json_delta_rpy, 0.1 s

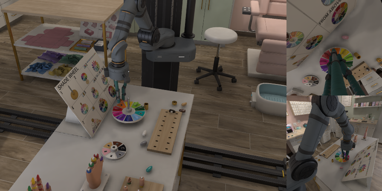R 491 -243 85, 0 0 -100, -96 30 0, 19. Base. Camera 1769 -139 985, -82 1 -57, 1 100 1

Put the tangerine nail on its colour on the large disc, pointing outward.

{"arm": {"position": {"x": -0.9, "y": 0.2, "z": -4.1}, "rotation": {"roll": 0.1, "pitch": 0.0, "yaw": -0.7}, "grip": 0.00}}
